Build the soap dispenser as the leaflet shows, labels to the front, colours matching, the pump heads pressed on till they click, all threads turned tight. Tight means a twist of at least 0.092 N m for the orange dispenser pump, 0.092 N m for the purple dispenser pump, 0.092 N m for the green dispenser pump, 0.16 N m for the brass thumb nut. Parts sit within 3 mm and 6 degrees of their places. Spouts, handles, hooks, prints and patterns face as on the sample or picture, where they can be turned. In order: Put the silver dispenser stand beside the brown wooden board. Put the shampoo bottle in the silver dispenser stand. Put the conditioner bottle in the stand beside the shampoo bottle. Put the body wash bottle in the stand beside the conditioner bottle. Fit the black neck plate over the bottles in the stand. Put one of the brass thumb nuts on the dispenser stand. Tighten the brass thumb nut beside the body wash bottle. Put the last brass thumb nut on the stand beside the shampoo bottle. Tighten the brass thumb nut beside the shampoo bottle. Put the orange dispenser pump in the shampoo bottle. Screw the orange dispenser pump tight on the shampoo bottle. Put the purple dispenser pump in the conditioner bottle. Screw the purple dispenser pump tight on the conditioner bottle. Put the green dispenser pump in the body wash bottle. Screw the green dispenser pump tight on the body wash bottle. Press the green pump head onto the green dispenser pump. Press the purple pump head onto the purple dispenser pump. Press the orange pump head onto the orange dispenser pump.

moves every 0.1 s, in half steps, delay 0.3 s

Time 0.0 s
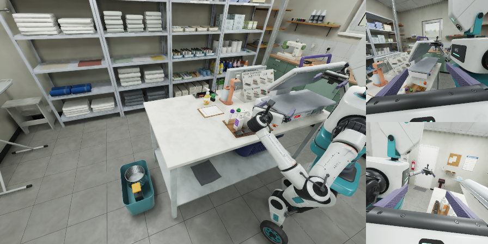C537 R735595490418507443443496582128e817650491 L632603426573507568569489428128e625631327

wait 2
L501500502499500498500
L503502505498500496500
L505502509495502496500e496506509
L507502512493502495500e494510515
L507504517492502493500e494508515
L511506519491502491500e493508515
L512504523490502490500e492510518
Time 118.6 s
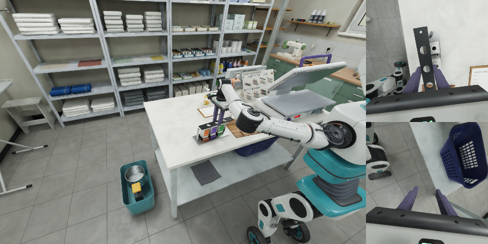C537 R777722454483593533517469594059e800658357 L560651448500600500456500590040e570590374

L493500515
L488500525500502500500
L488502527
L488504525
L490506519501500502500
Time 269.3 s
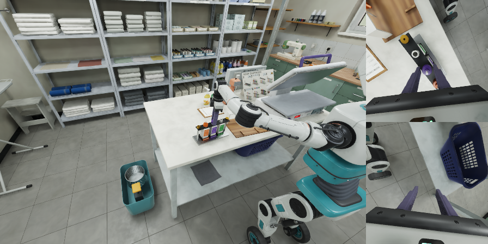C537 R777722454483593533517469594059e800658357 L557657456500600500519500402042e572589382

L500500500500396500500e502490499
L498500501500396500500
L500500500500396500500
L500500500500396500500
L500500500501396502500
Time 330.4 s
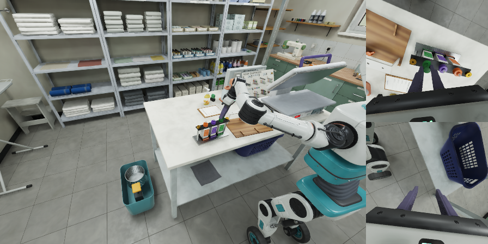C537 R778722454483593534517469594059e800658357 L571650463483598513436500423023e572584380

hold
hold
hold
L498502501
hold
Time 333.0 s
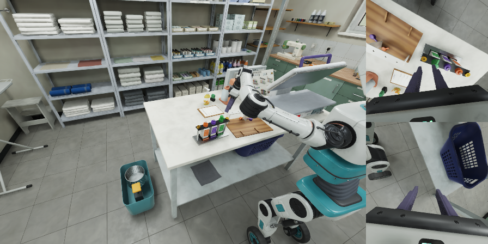C537 R777722454483593533517469594059e800658357 L584637470488599512449504414040e577577389

L601500563502466487500e548488572
R500502500 L600502562502466487500e552492570
L601502563501468486500e558496569
L600502562499468487500
L593510558499466487500
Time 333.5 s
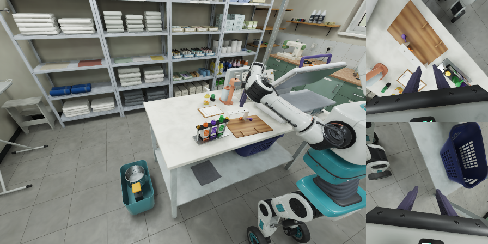C537 R777722454483593533517470594059e800658357 L612636487497599510480509402040e590572409

L586520553499466487500
L569546542499468487500
L550572532498468488500
L532594521498466488500
L524606514498468488500
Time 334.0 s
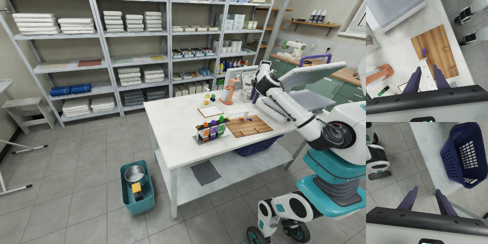C537 R777722454483593533517469594059e800658357 L637642502506599509513508401040e606576426

L517606511497472490500e503548514
L516596509497474490500e508542514
L515572506498482492500e505536509
L506548503500490496500
L502524504
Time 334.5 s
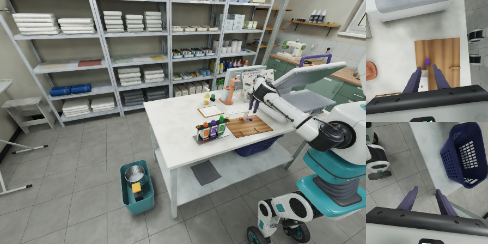C537 R777722454483593533517469594059e800658357 L644669507514599508542501409040e609589432

hold
L502500499
hold
hold
L500506500500498500500
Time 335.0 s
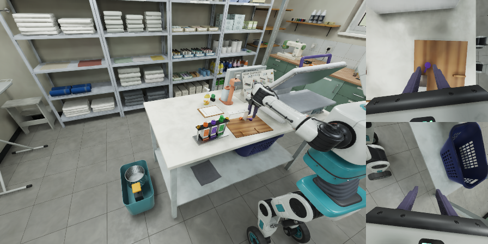C537 R777722454483593533517469594059e800658357 L645676507516598508546500411040e610593432

L503514501500496500500
L505522502500496500500
L507528501500496500500
L507530501500496500500
L505528502
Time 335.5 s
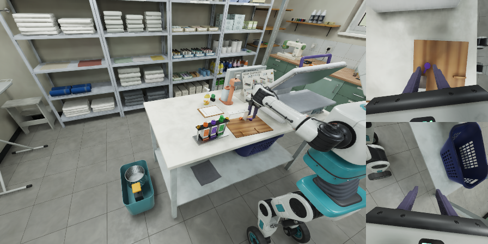C537 R777722454483593533517469594059e800658357 L646679507516598509548500413040e610594433

L504524503
L501518502
L501508502
hold
L500500500
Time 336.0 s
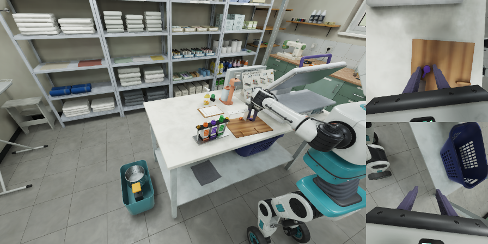C537 R777722454483593533517469594059e800658357 L647686508516598509550500413040e612598434

L500500500500500500461
hold
hold
hold
hold
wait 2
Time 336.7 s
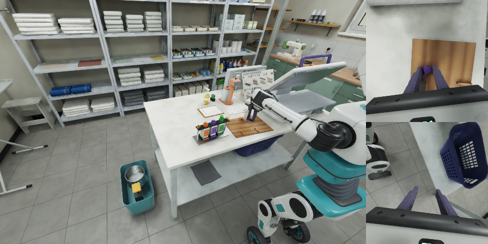C537 R777722454483593533517469594059e800658357 L647686508516598509550500413023e612598434

hold
L500488500
L500470500498498501500
L500444500498488501500
L500422500498478501500
L497404499495468503500
L496392500493456504500
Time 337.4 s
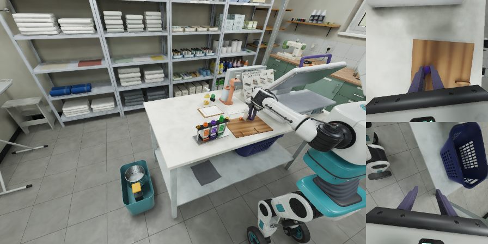C537 R777722454483593533517469594059e800658357 L647681508515598509551500414023e611595433

L496388497495450503500
L490394494495450503500
L472414481495448503500e498444480
L451438470495448503500e479448466
L427466454496448502500
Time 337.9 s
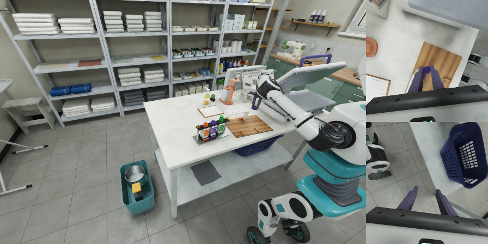C537 R777722454483593533517469594059e800658357 L645650507508599510583498444023e613579431

L408488441496448502500
L401498436497448504500
L398500435497448504500
L400500434499448503500
L400500434499448503500e440502428
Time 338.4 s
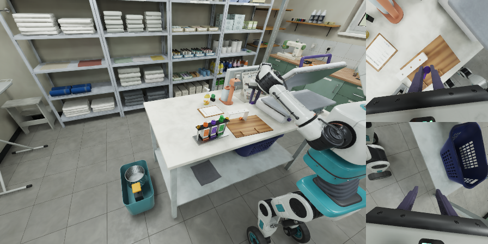C537 R777722454483593533517469594059e800658357 L627641496502600509599499486023e599568417

L400500434500448504500e442518431
L398500435502448504500e444528428
L398500435502448504500e452524426
L400498434502448504500e457532430
L400500434503448505500
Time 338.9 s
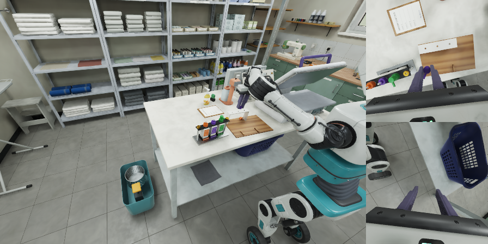C537 R777722454483593533517470594059e800658357 L599641477495599510593502536023e582571396

L399502437505450504500
L407504443505454504500
L420510455504460503500e483534457
L443514472502472504500e489528476
L466514487501484502500
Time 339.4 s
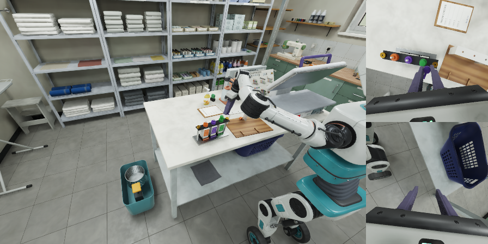C537 R777722454483593533517469594059e800658357 L571641459487599510565501576023e573579377

L485508497501492502500
hold
hold
hold
hold
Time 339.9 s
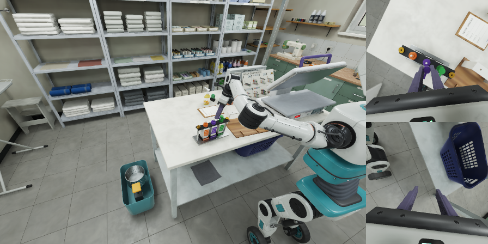C537 R777722454483593533517469594059e800658357 L560644454484598509549500587023e571584373

hold
L501498502
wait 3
L495502503500502500500
L491502505498506501500
L488504507496508502500
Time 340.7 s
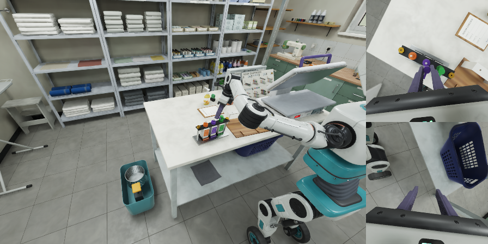C537 R777722454483593533517469594059e800658357 L560644454484598509549500587023e571583373

L484504509496508502500
L485508506498508501500
L489510504
L494510501500502500500
L498508501
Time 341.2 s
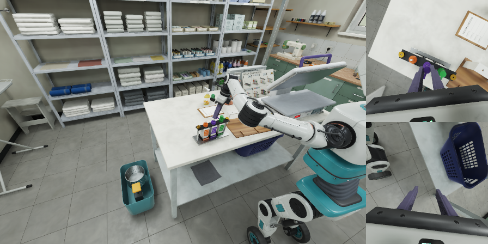C537 R777722454483593533517469594059e800658357 L557645456484598508555503584023e572583376

hold
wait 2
L500502500
L500508500
L500512500
L500512500
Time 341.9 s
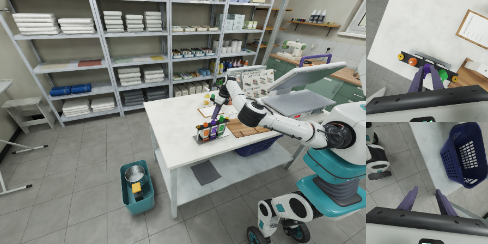C537 R777722454483593533517469594059e800658357 L556647456484598508555503583023e571584376

L500512500
L500516500
L499518498
L499520498
L499524498
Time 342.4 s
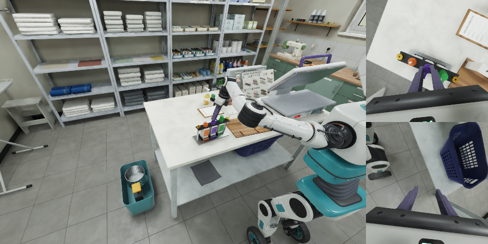C537 R777722454483593533517469594059e800658357 L556649456484598508555502583023e571585376

L499528498497500499500
L497530499
L499530498
L499536498
L496540497
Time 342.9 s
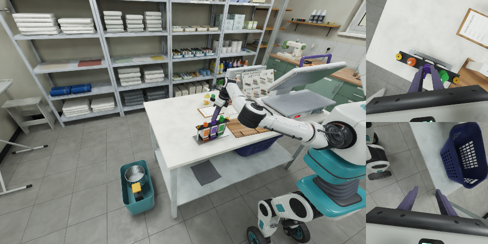C537 R777722454483593533517469594059e800658357 L556650456483598508556502583023e571585376

L498544496
L498550496
L498554496
L496506505499500498500
hold
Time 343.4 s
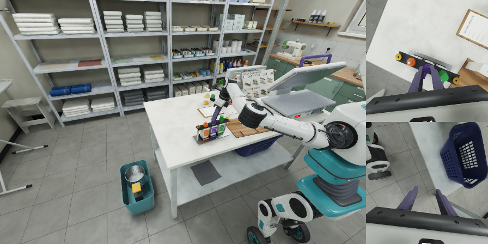C537 R778723454483593534517469594059e800658357 L556650456482598509556502583023e571585376

hold
L499504503501500502500
hold
hold
R500502500 L498502501500500500500
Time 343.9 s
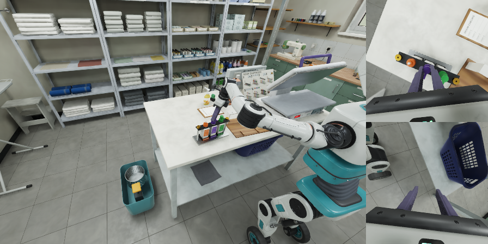C537 R777722454483593533517469594059e800658357 L556651457482598509556503583023e571585376

hold
hold
hold
L500500500
hold
hold
hold
hold
L500500500500500500511
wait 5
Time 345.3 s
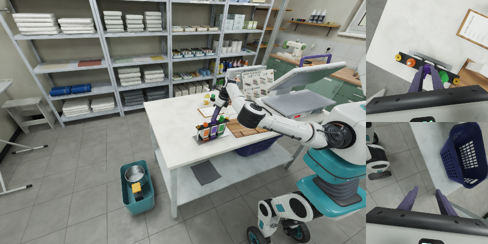C537 R777722454483593533517469594059e800658357 L556651457482598509556503583031e571585376

L500496500
L502486499
L507474501501502502500
L514462501501508502500
L523460505499522503476
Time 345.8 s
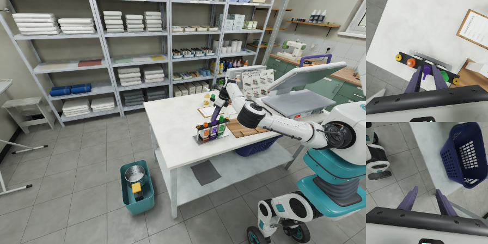C537 R777723454483593533517469594059e800658357 L556649457482598509556503583034e571585376

L535470515501542506500
L547482524501560511500
L558490532501576513500
L566496537500586516500e503492505
L569500538500588521500e503492505
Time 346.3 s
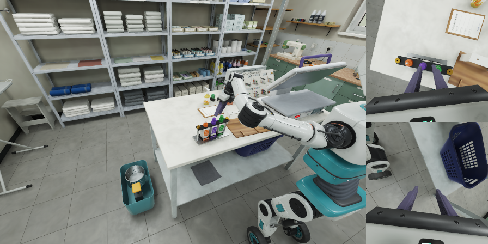C537 R777723454483593533517469594059e800658357 L564641460481597515578506562019e571583375

L568500536501586522500e502496508
L568500536500586525500e503494510
L566502537500586530500
L564506538501584531500
L562514534500582534500
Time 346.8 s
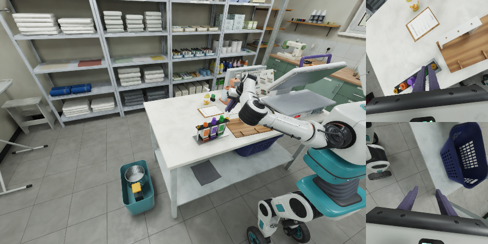C537 R777723454483593533517469594059e800658357 L585640471480592534593529477009e572581377

L559524534501582538500
L558532532500580541500e506496524
L556538531501578543500e508496527
L556538531502578545500e510498531
L555540529501576547500
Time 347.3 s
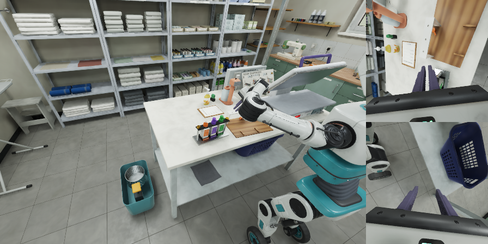C537 R777722454483593533517469594059e800658357 L600645480480585548542552425009e574581384

L556540531501572552500
L556538531500572555500
L556536531501570556500e519514551
L553538530501566556500e523518554
L544536531501560556500e520526548
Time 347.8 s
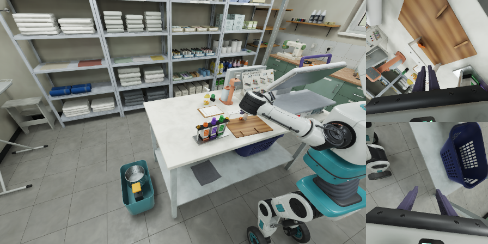C537 R777723454483593533517470594059e800658357 L617657489481574564449548429009e578581396

L533532532502554554500e518526541
L520528532502546545500e515530531
L507526533501536536500e509526520
L496526534501526527500
L493524533501516518500
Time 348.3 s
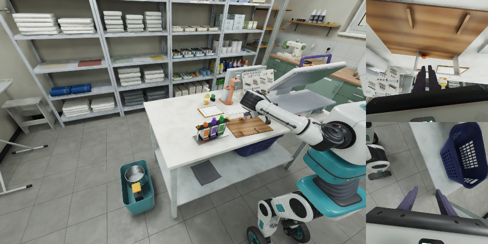C537 R777723454483593533517469594059e800658357 L627666497483565574407514466009e584588408

L492524532500508509500e504530511
L494524531e499538507
L491522525e507526512
L495516521
L498510513
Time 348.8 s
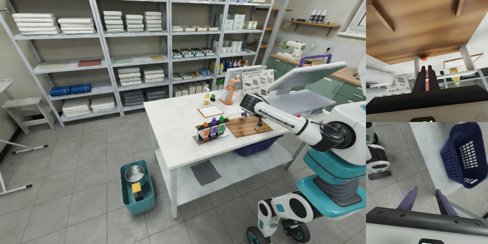C537 R777722454483593533517469594059e800658357 L625673507484562576402500479009e586594413

hold
hold
hold
hold
L499506507
L499512514
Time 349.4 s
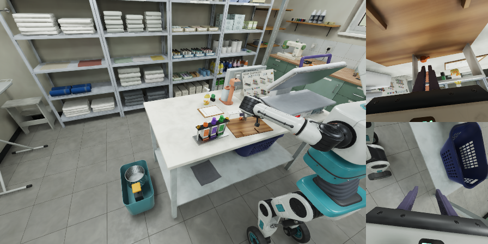C537 R777723454483593533517469594059e800658357 L624675509484562577402500479009e587596414

L500516521
L499520523
L499520523
L497516520
L497512515
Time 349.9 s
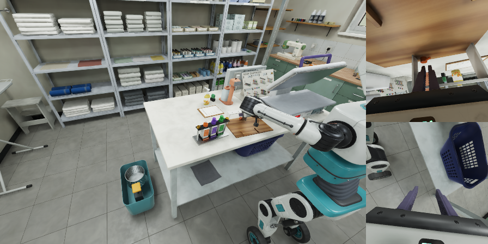C537 R777723454483593533517469594059e800658357 L624680514484562576402500479009e589598417

L499508510
L499502498
L500500488
L504500477
L507502471497500499500
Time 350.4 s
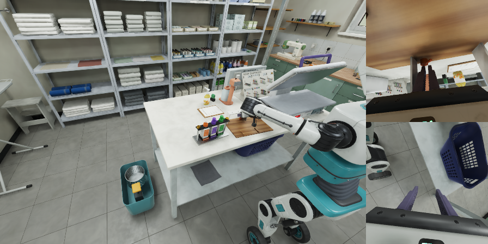C537 R777723454483593533517470594059e800658357 L624682517484562576402500479009e591601419

L507502467493500499500
L506504465490500499500
L508504464485500497500
L509504463482498496500
L509504463482500496500
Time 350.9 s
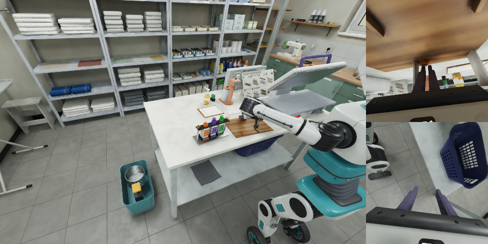C537 R777723454483593533517469594059e800658357 L625682509484565574402500479009e588599416

L508502464482500496500e500470496
L506504465482500496500
L507502467482500496500
L505502472485500497500
L504502482490500499500
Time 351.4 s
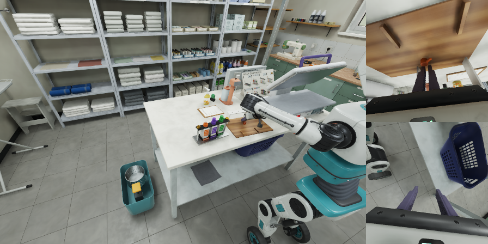C537 R777723454483593533517469594059e800658357 L628682499487577562402500479009e588592414

L502502492
hold
hold
hold
L499492498
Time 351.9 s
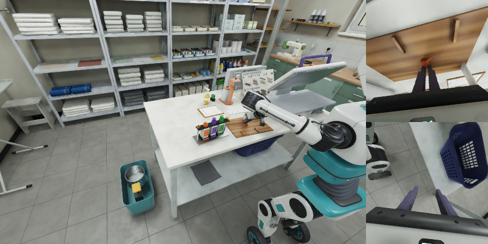C537 R777723454483593533517469594059e800658357 L629683494488582556402500479009e588590414

L500480496
L502468492497502499500
L504462486493506499530
L505464477484512500500e492474481
L507470467476518497500e488484477
L508486468473522497500e491490484
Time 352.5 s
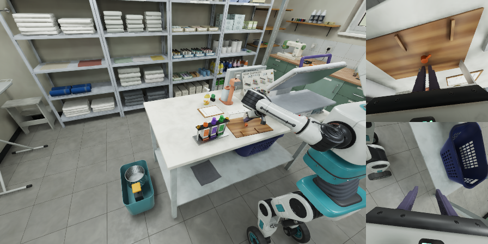C537 R777723454483593533517469594059e800658357 L629675492490584553402499482009e586586411

L506500474476522497500
L506510485483516498500
L502514499490508499500
L501512502
hold
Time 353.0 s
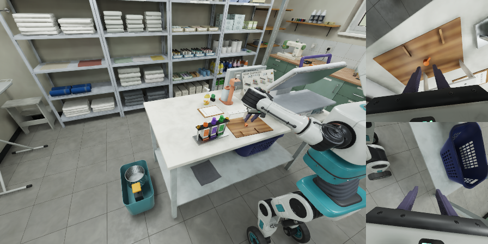C537 R777723454483593533517469594059e800658357 L631673485499593536400500499039e585583408

hold
hold
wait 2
L497500499
hold
hold
